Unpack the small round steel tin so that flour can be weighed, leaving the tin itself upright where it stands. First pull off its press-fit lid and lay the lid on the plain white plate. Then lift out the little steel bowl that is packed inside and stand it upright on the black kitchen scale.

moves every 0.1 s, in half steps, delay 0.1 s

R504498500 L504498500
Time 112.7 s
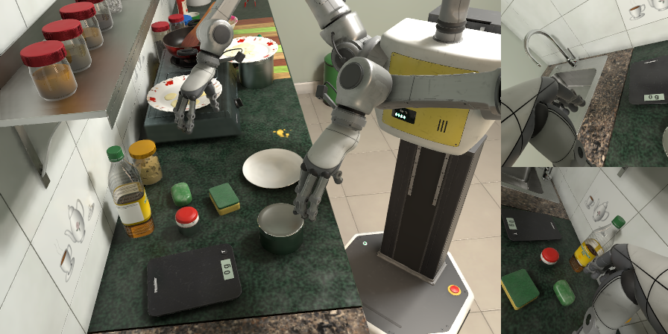C538 R454650501500600500434500425104t509490633i525612635m507613635r489613631e517554578 L523640405500600500566500575104t509510633i525388635m506387635r489387631e615573376

Rt500498500i500503499m500501500
Rt499491496i500512494m500507496r500503498
R502496502t498481490i500523486m500515490r500512493
Rt497477486i500525481m500523483r500522485
Rt498480486i500519481m500521483r500522483
Rt499488490r500519484
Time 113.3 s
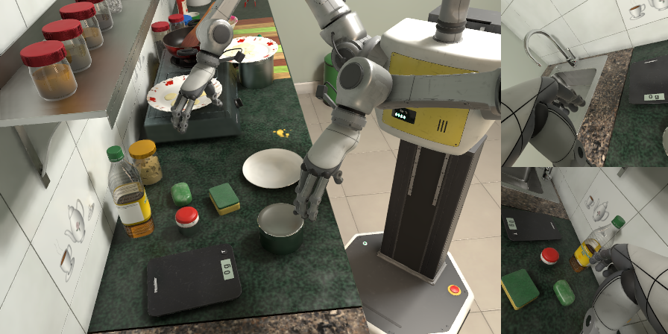C538 R453650502500600500434500425104t506466620i525638617m507635620r489633618e517554578 L523640405500600500566500575104t509510633i525388635m506387635r489387631e615573376

Rm500508493
Rm500504496r500505495
Ri500501500
Lt500502500i500498499m500499500
Lt499509497i500488495m500493497r500497499
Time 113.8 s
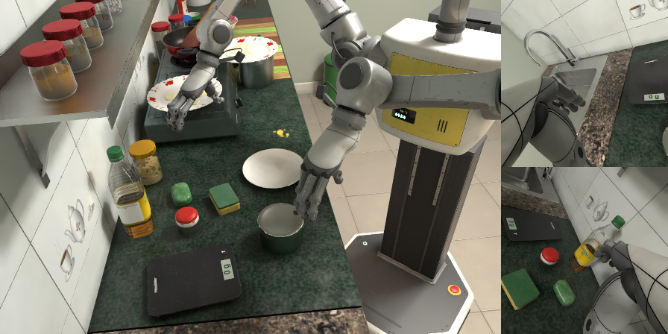C538 R453650502500600500434500425104t506462615i525642612m507643612r488643608e517554578 L523640405500600500566500575104t509510633i525388635m506387635r489387631e615573376

Lt498519490i500479487m500484490r500492495
Lt497524485i500475480m500476483r500482488
Lt498520486i500481482m500478482r500475481
Lt499512490i500488488m500488488r500482485
Li500495495m500493492
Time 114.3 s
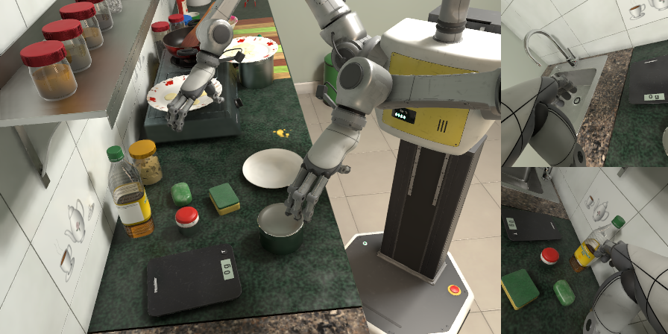C538 R453650502500600500434500425104t506462615i525643612m507643612r488643608e517554578 L523640405500600500566500575104t506537617i525359613m507361616r489362614e615573376

Lr500494494
Ri500499501m500499501r500499501 Li500501500m500498499r500497497
R508506505496498498500 L500500506r500497498
R515516513489494493500i500499501 L495504512500496500500r500500501
R523530518481492485500 L488506523500494500500i500500501m500501501r500500501
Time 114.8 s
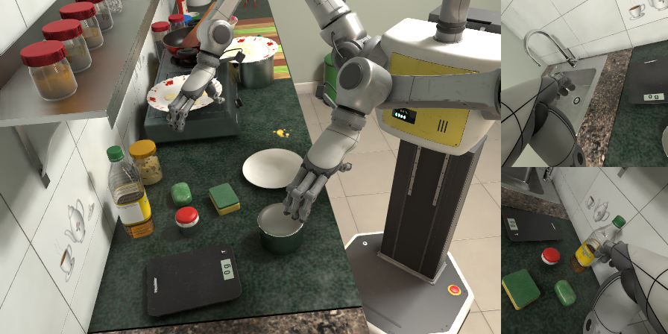C538 R454651502501600498434499425104t506462615i525642613m507642613r488642609e517555579 L522640405500600500566500575104t506539615i525359612m507358613r488357609e615573376

R529540518477490480500i500499501m500499501r500499501 L484508527500492500500i500499500r500501501
R539550507474490476500 L482510531500490500500t500499501i500501500
R547552491474490474500i500499501m500499502r500499501 L482514531500490502500t499495504i500503502m500502501r500502501
R554552474474490474500 L480516533500490502500t500499500i500501501m500501500r500501501
R554550462474490474500t500500501i500499501m500500501 L478520536500490500500t499496503i500503503m500502501r500501501
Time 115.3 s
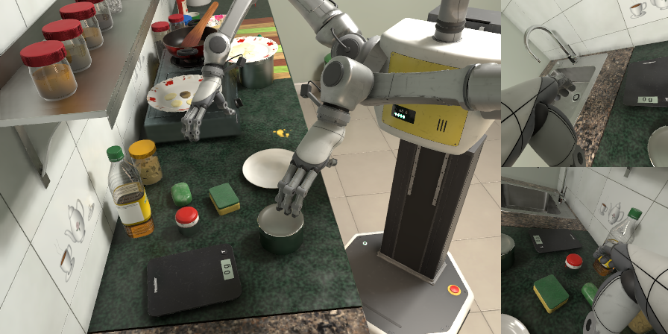C538 R464663502521595478440494420104t506462615i525641614m507641614r489641610e512575597 L517643413500600500560500580104t506537617i525360613m507359614r489359610e606574381

R549546453474492474500t500500501m500499501r500499501 L475520540500490500500t500502498i500501501r500501501
R544540447476492474500t500500499r500501500 L473524544500490500500t500501499i500500501m500499500e444506538
R540536441476494474500t500502501i500499501r500499501 L473524544498490500500t500500499i500499500m500499500r500501501
R538532435478494473500t499506503i500496502m500498500r500498502 L477526542498490500500t500499500
R535530431478496473500t500501500i500499500m500499500r500498502 L477530540500490502500t500499501i500502501r500501501
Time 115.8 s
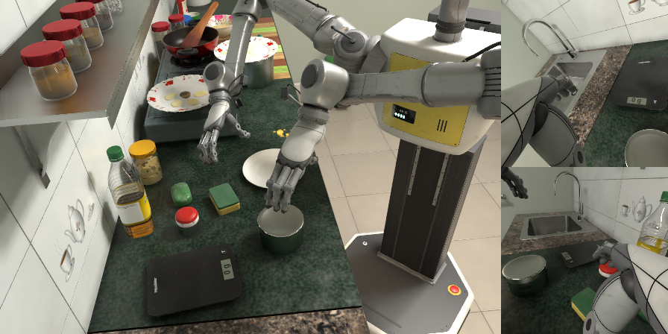C538 R475673488544580460445490417104t506463616i525639615m507640616r489641611e501591597 L510649423501600500552500585104t506537616i525360615m507359614r489360612e593575389

R533528430480498473500t500501500i500500501r500499500 L479534538500490502500
R531528428482502473500t500498499i500500501m500499502r500499501 L480534535500490502500r500501501
R527526426482506471500t500499500i500501500m500501500 L482532531500490500500
R525524428484508471500t500500501i500499501 L484532527500490500500i500499500m500501501r500501501
R521524432484510471500t500500499i500499501m500500501 L488530523500490500500t499496502i500502501r500502501
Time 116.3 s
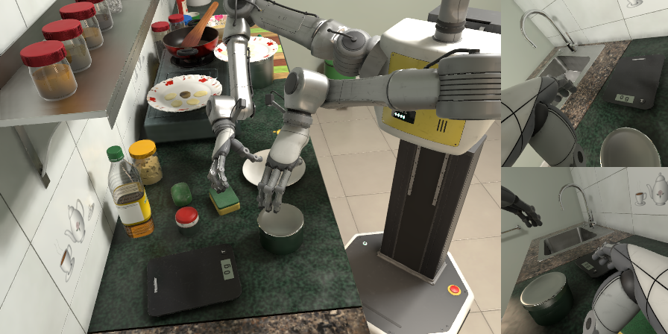C538 R483680469562559448442490419104t506464617i525638616m507639616r489638613e486601585 L504658432500600500544500590104t506536617i525362616m507359614r489361613e581581398

R516522439486512469500t500501500i500498501m500499501r500499501e460544445 L491528519500490502500t500499500i500501501m500502501
R512520447486514469500t499505503i500496502m500497501r500498502e466542448 L495526514500492502500t500499500m500501500r500502501
R511516457488516473500t500501501i500499501m500499501e473532454 L497524510500492502500t499494504i500504503m500503502r500501501
R510514467492518478500t499504502i500498502m500498501r500499501e482528471 L499518508500494500500t500499500i500501501m500501501
R509508479497514486500t500499499i500501500m500499502e489518479 L500512506500496500500t500499501m500499500
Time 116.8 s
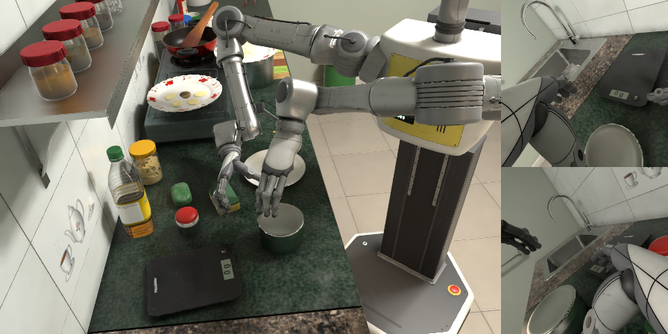C538 R486685455568534435432497427104t506467619i525635618m507637617r489636615e477612572 L501665436500600500537500593104t506532620i525365618m507362616r489364614e575586403

R505504492500508494500t500499499 L502504504500498500500t500503498i500499500m500501502
hold
hold
R504496502 Lm500501501
hold
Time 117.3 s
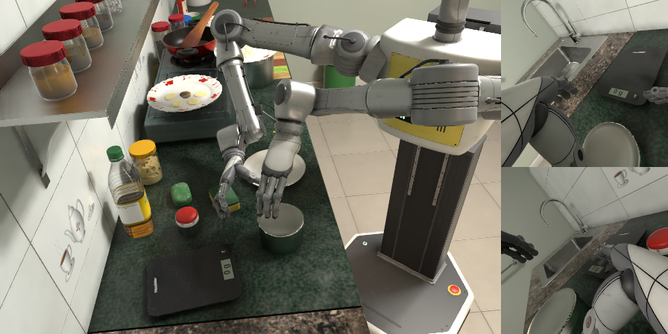C538 R487685453566531432428500430104t506466618i525636618m507636619r489636615e476614569 L501667437500600500536500593104t506534618i525364618m507364619r489364615e574587404

L504498500
L506496500
hold
hold
hold
R515510489t500502501i500498502m500498502r500498502 L504518500t500498501i500502502m500502502r500501502
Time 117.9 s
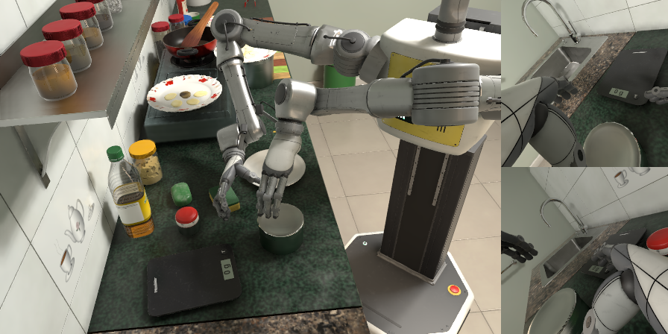C538 R487685453566531432428500430104t506466618i525636618m507636619r489636615e476613570 L502666437500600500536500593104t506534618i525364618m507364619r489364615e574587404

R528522476t500504503i500497502m500498501r500496503 L506540500t500496503i500503502m500502501r500504504e490522503
R540532463502500500500t500501501i500498501m500498501r500499501 L506560500t500499501i500502501r500501501
R543534459t500502504i500496503m500496503r500497503 L506568500t500498504i500504503m500504503r500503502
R547534459t500504505i500499500m500499500r500497503 L506572500t500497504i500504503m500504504r500504503
R547530459502500502500t499510506i500495503m500497501r500495504 L506568500t500495505i500504504m500504504r500505504
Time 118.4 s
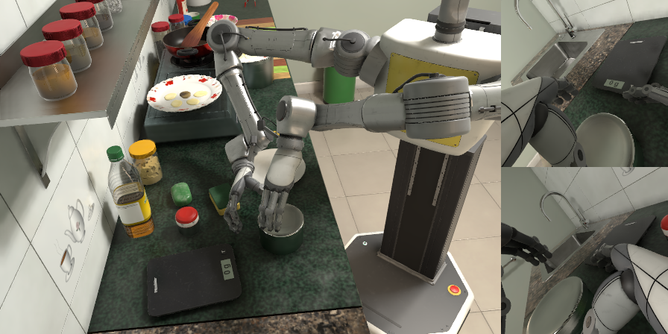C538 R494692445566531432428500430104t506469622i525632621m507633622r489633618e472619562 L502679437500600500536500593104t506531622i525368621m507367621r489366617e572593404

R542522465t500500501i500499502m500498502r500498502 L504558502t500495503i500504504m500504504r500504504
R532516472t500502501i500498503m500496504r500497502 L504544502t499494503i500503501m500502500e488528507
R521508485i500498503 L504524500t499484507i500509503m500505501
Rt499506503i500495502m500498500 Lt500502499i500501500m500501501
Rt499520507i500488504m500495501 Lt499500500i500499500m500500501r500502501
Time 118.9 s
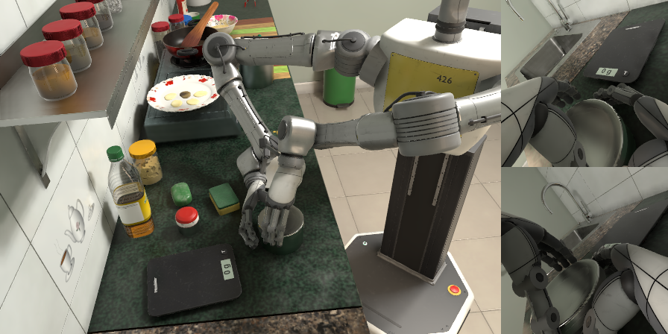C538 R502697438566532432428500430104t507475626i524628625m507628625r489628622e469624551 L503691437500600500536500593104t508520629i525377626m507374625r489371622e569601404

Rt500498499i500498502m500498503r500498501 Lt498504498i500498500m500499500r500505503
Rt500497497i500498503m500495505r500495504 Lt499498500i500502501m500501500r500505503
Rt500495497i500497504m500493506r500492506 Lt500504498i500499500m500501501r500501501
Rt501506502i500491506m500490506r500490507 Lt500500499i500501502m500504504r500503502
Rt501510505i500489506m500489506r500489506 Lt501496500i500504504m500507506r500506504
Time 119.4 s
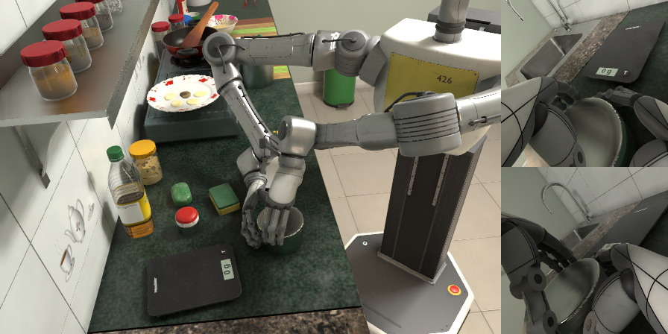C538 R502697438566532432428500430104t508480628i524620631m507620631r489620628e469624551 L503691436500600500535500594104t507525626i525374626m507374627r489376625e569601404

Rt501509505i500500499m500489504r500488504 Lt501491503i500509506m500510506r500510506
Rt500504503i500503498m500495502r500494502 Lt501490505i500511507m500511506r500511505
Rt499488494m500496500r500495500 Lt500503499i500511506m500511504r500511503
R502498500500500502500t499504499i500485505m500488500r500495500 Lt499504498i500507503m500501500r500503501
Rt500522502i500475507r500497500 Lt499487503i500508501m500503499r500502501
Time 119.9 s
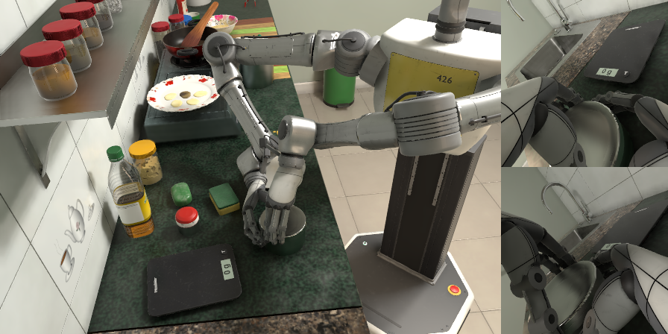C538 R502697438566532432428500430104t508480629i524617632m506608635r489608631e469623551 L502691436500600500535500594104t507523627i525387635m506386634r489389631e570601404

Rt500540505i499469507m500482500r500493500 Lt500467508i499511502m500504500r500497500
Rt500538503i499476503m500482499 Lt501457507i499516502m500511501r500505501
Rt500537502i499473502m499479499r500492500 Lt500462505
Rt500538502r500494501 L502498498t501459503i499522505m500518503r500508502
Rt499537502 L502494498t500460503
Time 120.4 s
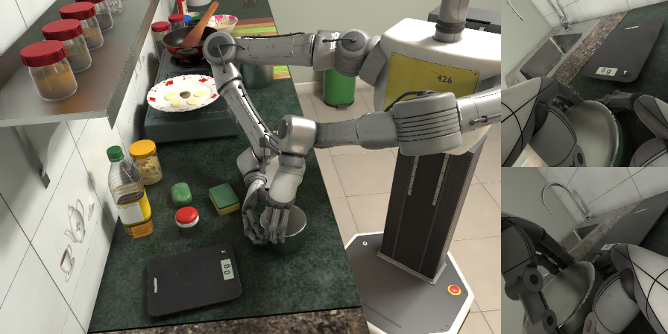C538 R501697438566532432428500430104t508487631i524608635m507607635r489605631e469623551 L503690437500600501535499593104t508516630i525387634m506383633r489386631e570601404

Rt499537502r500494501 L502486498t500461503
Rt499537502 L502480498t500462502i498525505r500510502
Rt499536502 L502472498t500463502m500520502
Rt499536501 L502464500t500463502
Rt499536501 L502456500t499463502
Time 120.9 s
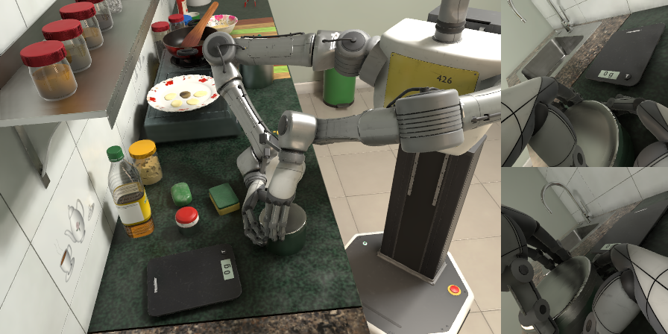C538 R501697438566533432428500430103t509488631i524608635m506607635r489605631e469623551 L503686437500600500535500593104t508514631i525385634m506382634r489385631e570599404

Rt498536501m500479499 L502456500t499464502r501511502
Rt498535501 L502470500t499464502
Rt498531502i499477503m500482500r500494501 Lt499464502
Rt497521501i500482502m499485500r500496501 Lt499464502
Rt496511500i500487502m499488500r500497500 Lt499464502
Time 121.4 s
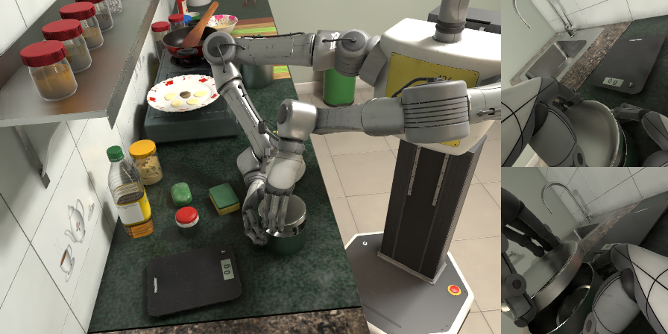C538 R502697438566533432428500430104t509489632i525609635m507608635r489606632e469623551 L502680437500600500536500593104t508514631i525385634m506382634r489385631e572594403

Rt496506499i500489502m500489500r500497500 Lt499464502
Rt496504499i500490502r500498500 Lt498464502m501521503
R506496500t496507500i500489502m500486500r500497501 Lt498464502r500512502
Rt496522503i499483503m499483500r500495501 Lt498465502
Rt497535502i499476502m499481499r500494501 Lt498465502m500521502
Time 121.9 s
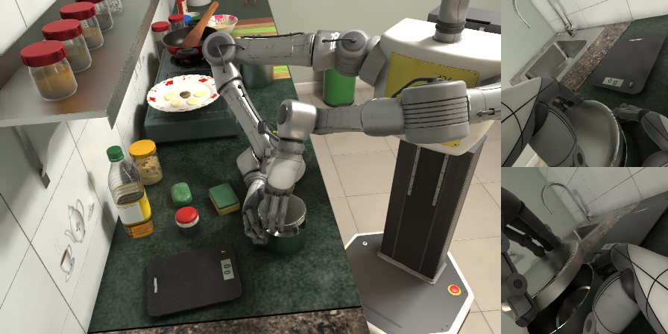C538 R502697438566533432428500430104t508486630i525607636m507605635r489604632e469623551 L502680437500600500536500593104t508514631i525385634m507382634r489385631e572594403

R504496500t497537502r500495500 Lt498465502
Rt497537502i499476501m500480499 Lt498465502
Rt497536502 Lt498465502m501521502
Rt498518502i499487502m500489500r500497501 Lt498465502r501512502
Rt500499500i500500501m499500500r500500501 Lt498465502
Rt500499499 Lt498465502
Rt500498498i500499500m500499500r500499500 Lt498466502i497526506
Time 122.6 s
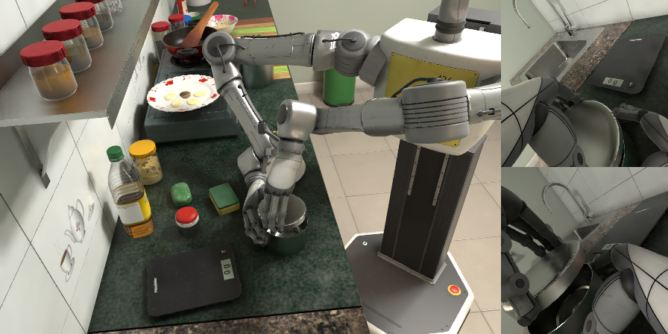C538 R502697438566533432428500430104t509488632i525609635m507607635r489606632e469623551 L502680437500600500536500593104t508514631i526385634m507382634r489385631e572594403

Rt500499499i500499500m501500500r500501500 Lt498466502
Rt500499499i500501500m500501500 Lt497466502
Rt500496497i500506499m500506500r500506500 Lt497466502
Rt499491496i500512495m500512497r500512496 Lt497466502
Rt499488496i500513493m500515493r500517492 Lt497466502
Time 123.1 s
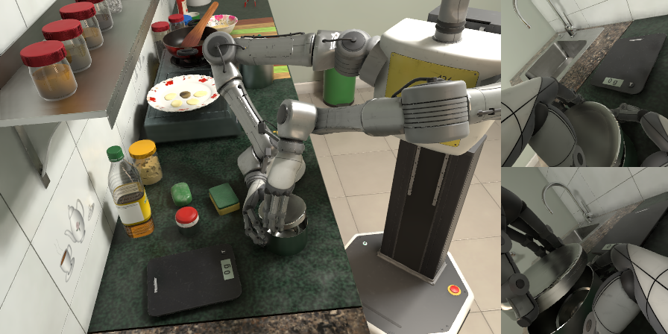C538 R502697438566533432428500430104t508483629i525611635m506609635r489608632e469623551 L502680437500600500536500593104t508515631i526384634m506382634r489385631e572594403

Ri500512492m500513492r500512493 Lt497466502
Rt499495498m500508494r500510494 Lt497466502r501512503
Rt500500499 Lt497466502i496526506
Rt500502500 Lt497466502
Rt500502501m500501500 Lt497466502r501513503e499530488
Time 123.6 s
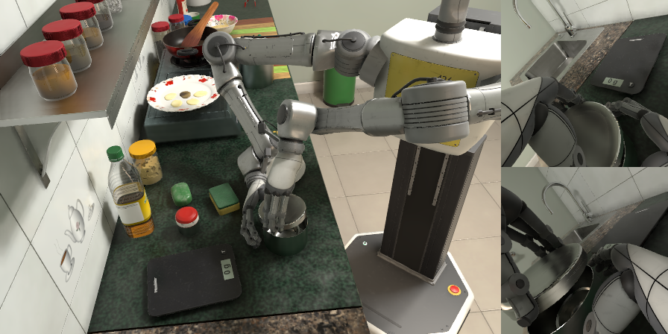C538 R502697438566533432428500430104t507472625i525626626m506626627r489626623e469623551 L502680437500600500536500593104t508515631i526384634m506382634r489385631e572594403

Rt500501500 Lt497467502e501546480
R498496502t500497499i500503498m500503498r500503497 L506498502500502500500t497467502e503544480
R489488511t499496498i500504497m500504497r500504497 L512494505500510500500t497467502e507520483
R478478526i500504497r500504497 L519490511500518500500t497467502
R465468539 L525484518500526500500t497467502r501514502
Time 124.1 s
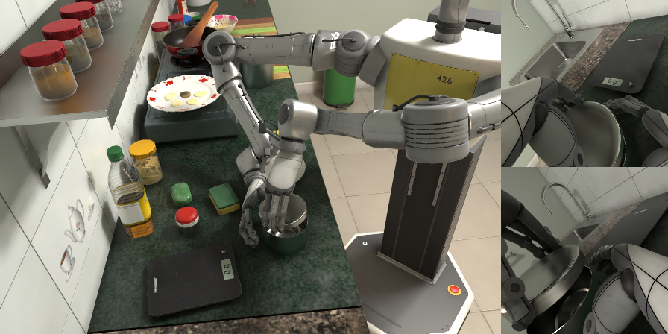C538 R501697439566533432428500430104t507472625i525628625m506629625r489629621e470622552 L503679437500600500538500592104t508515631i526384634m506383634r489386631e572601400

R451460549502498502500 L530484528500532500500t497467502
R438452556504498504500e525456568 L533484538500534500500t497467502i495526506
R428446559504498506500 L534486550500536500500t497467502
R422442560504500506500 L530488564502536500500t497467502r501513503
R422444560504500506500 L523492577502534500500t497467502
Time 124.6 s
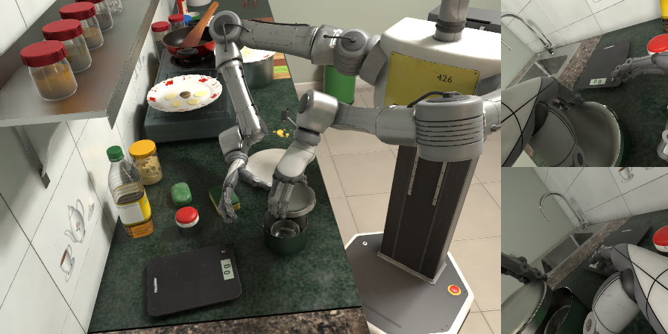C538 R487686451566536434429500429104t507471625i525631623m506631624r489631619e475613569 L510676445500600500562500579104t508515631i525385634m506383634r489386631e576597396

R420446560504498506500 L516494587500534500500t497467502e480496529
R420448560504498504500 L510500594500534500500t497467502e473480548
R418450560504498504500 L502504594500536500500t497467502r501514502e471488550
R422452558502498504500 L497508594502536500500t497467502e469504548
R425458553504498504500 L490512593502534500500t497467502e469514546
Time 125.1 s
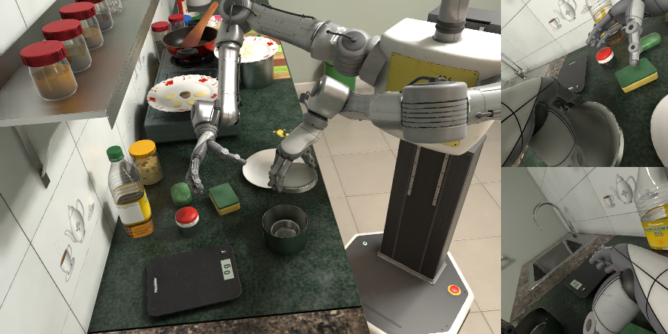C538 R463672469564543437430500429104t507471625i525631623m506631624r489632619e484602582 L513676469500600499585500553104t508515631i525385634m506383634r489386632e569595407

R435462547504498504500 L486516591502534500500t497467502m502519502
R447470540504498504500 L482522589502536500500t497467502
R462478529 L480528588502536502500t496468502
R481486513500500502500 L478536584502534502500t496468502
L477542578502534502500t496468502e475564538
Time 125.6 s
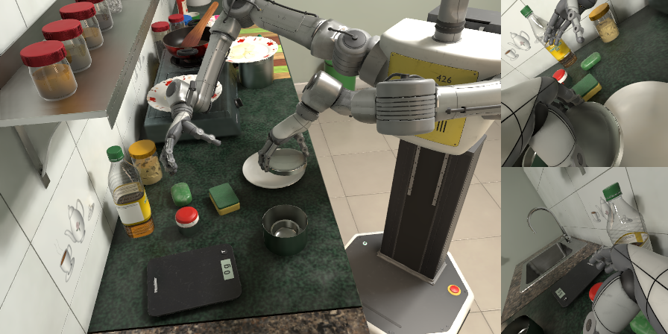C538 R449665479564547439431501428104t507471625i525631623m506631624r489632619e486601584 L509681490501600500596500527104t508515631i525385634m506383635r489386631e563600417

R504498500 L478548566500536502500t496468502e481590519
L482550551502534502500t496468502e488606507
R504498500 L487552537502532502500t496468502e494594504
L492550527502528502500t496468502e498574504
L497546514t496468502e502562502
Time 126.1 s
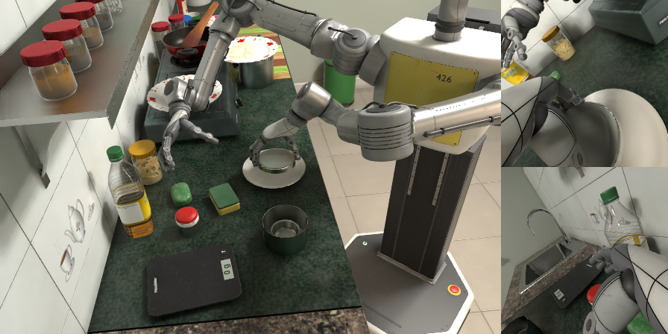C538 R449665479564547439431500428104t507471625i525631623m506631624r489632619e486600584 L504693506501600500600499497104t508515631i525385634m506383635r489386631e559619423

L498536506502506500500t496468502e502548502
L500526502t496468502
L502518500500500502500t496481503i497515504m501512501r501508502
Lt499497501i499502501m500502501r500501500
Lt500501500i500499500m500499500r500499500
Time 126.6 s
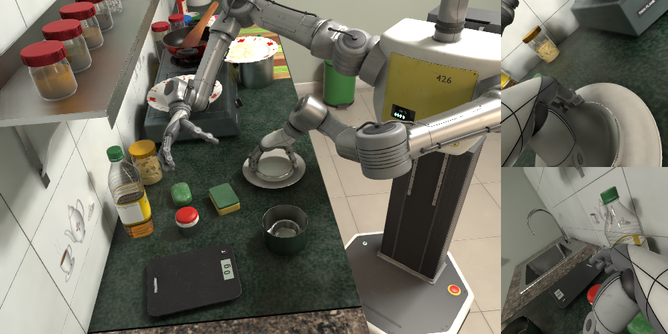C538 R449665479564547439431500428104t507471625i525631623m506631624r489632619e486601584 L503702508500600500599500490104t508516631i525385634m506383635r489386631e559629424

Lm500499499r500499499
Lt500498501i500498499m500498499r500498499
Lt500499500m500498499
Lt500502499i500495497m500496497r500496498
Lt499507496i500494496m500495496r500493496
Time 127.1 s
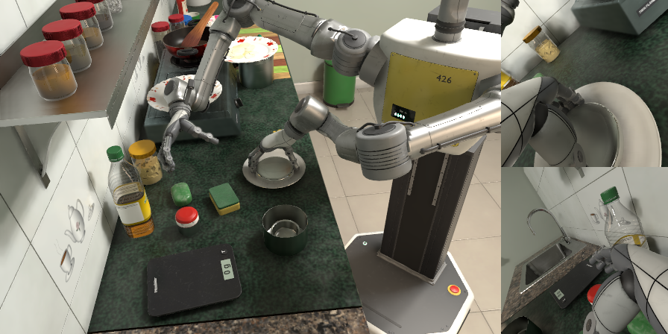C538 R449665479564547439431500428104t507471625i525631623m506631624r489632619e486601584 L503702508500600500599500490104t508518630i525383633m506381634r489384630e559629424

Lt499507495i500492494m500493494r500492495
Lt500504497m500496496r500493495
L502492500t500499499i500498498m500499498r500497497
L502472500t500499500m500501500r500499499e498474500
L504452496t500499500i500501501e496438500
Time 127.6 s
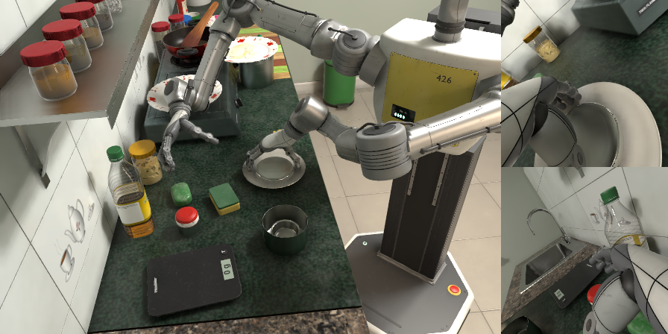C538 R449665479564547439431500428104t507471625i525631623m506631624r489632619e486601584 L503702508500600500599500490104t507523626i525375627m506374628r489375624e559629424

Re496502494 L503436492m500501501e496408502
L503432486e502408498
L503436484e506416498
L503452484e508430497
hold
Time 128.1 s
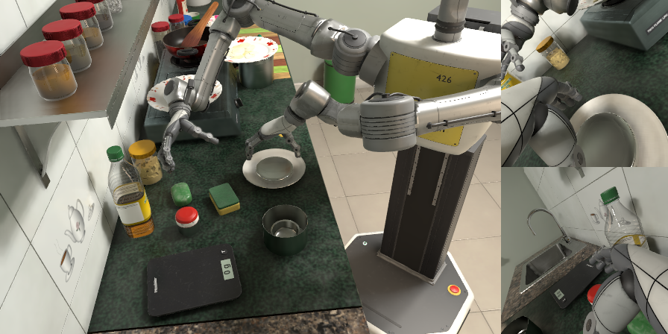C538 R449665479564547439431500428104t507471625i525631623m506631624r489632619e486600584 L503688506499600500599501490104t507522627i525376628m506376629r489375624e560610423

L502492498
hold
hold
hold
Lt500498502i498502502m500515502r500506502
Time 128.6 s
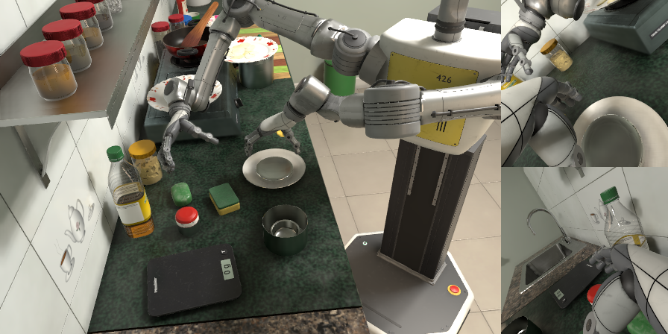C538 R449665479564547439431500428104t507471625i525631623m506631624r489632619e486600584 L503685504500600500599500490104t507522627i525376628m506376629r489375624e560605422

Lt501494504i495506504m499549494r499536503
Lt501489506i492510506m499568471r499572481
Lt501489505i493510504m500558457r500571454
Lt501493503i497507503m501529463r501543446
Li498503501m501509482r502512465
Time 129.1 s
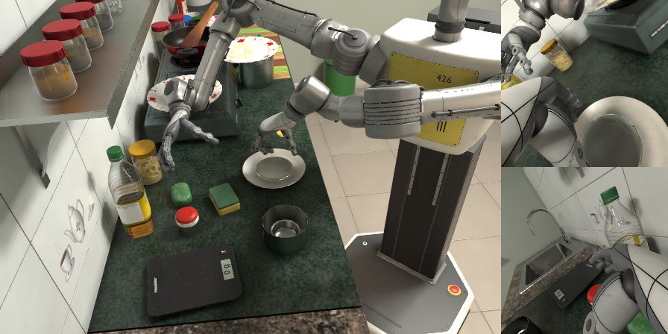C538 R449665479564547439431500428104t507471625i525631623m506631624r489632619e486600584 L503685504500600500599500490076t509510633i517387634m506451591r488455585e560605422

Lm501501491
Lm500501494r501500496
L504494494t501496500i500501500
L506488476500498498500t501492500i500504500
L507480451500496496500t502490500i500506500
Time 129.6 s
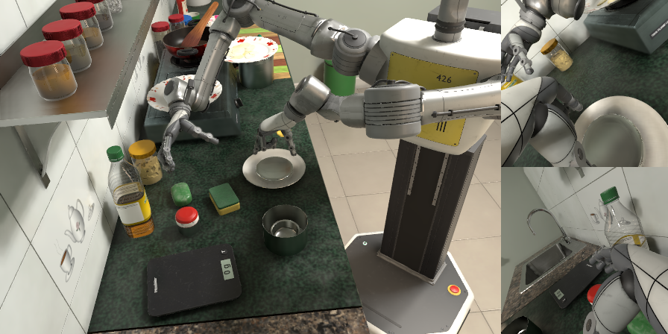C538 R449665479564547439431500428104t507471625i525631623m506631624r489632619e486600584 L503684504500600500599500490068t509507634i516393636m506453581r490456571e560605422

L507476429500494494500t502490500i500507499
L510474417501492492500t502490500
L511476405501490492500t502489500i500506499e538470439
L511478399499492492500t502489501i500507500
L511482395499492492500t502489501i500509500
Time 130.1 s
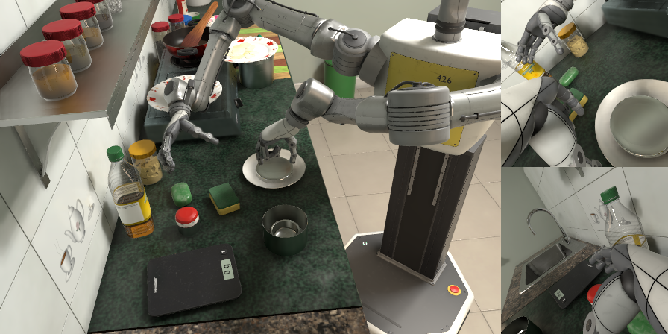C538 R449665479564547439431500428104t507471625i525631623m506631624r489632619e486600584 L505679484506600501600494497046t512491633i516404635m506453580r490456571e567599409

L511488395499492492500t501496500i500510500
L511492393499492492500t500498500i500505500
L513496393499492490500t500499500i500505500e545484451
L513502395499490490500t500499500i500504500e543484457
L511506401499490492500t500499500
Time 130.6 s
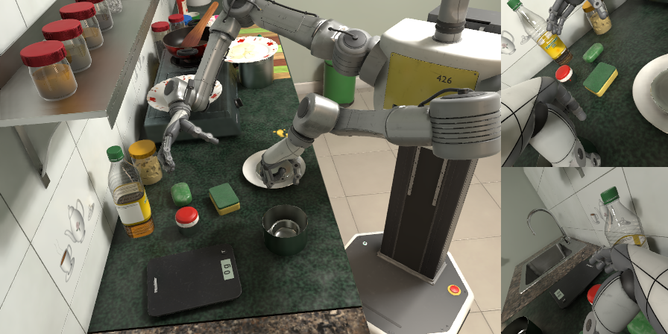C538 R449665479564547439431500428104t507471625i525631623m506631624r489632619e486600584 L507677456513599502599487503034t513484634i516415635m506453580r490456571e580594392

L510510411499492492500t501498500
L509512425500492494500t500495499i500507499m500500499
L506516443498494494500t500501500i500501500m501500500
L505516464498496496500t500501500
L505508482t500501500i500497500m500500501
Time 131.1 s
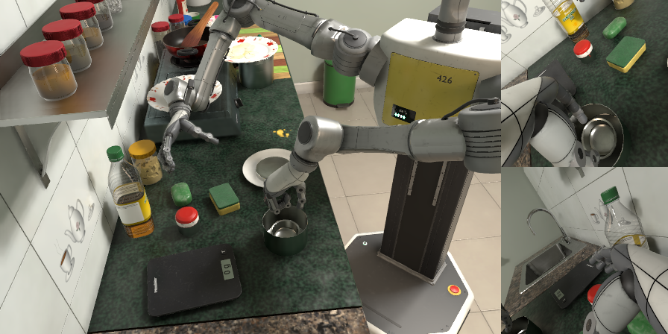C538 R449665479564547439431500428104t507471625i525631623m506631624r489632619e486600584 L508681437519598502598481510029t513481634i516420635m507453580r490456571e589594384

Lt500499500
Li500499500
hold
hold
L502516504
L502536504
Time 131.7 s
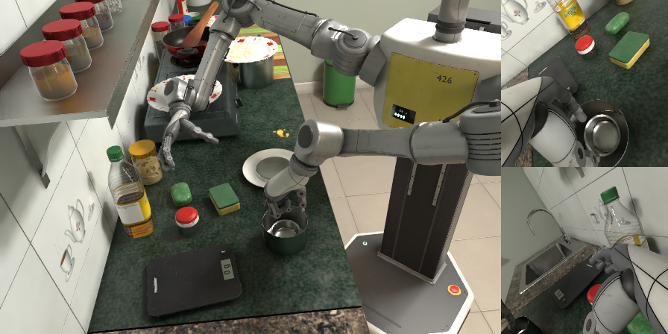C538 R449665479564547439431500428104t507471625i525631623m506631624r489632619e486600584 L508682436519598502598481510030t513481634i516417635m507453581r490456571e589596383

L504550504
L504552502e488536501
L504550502
L504542500
L504532500
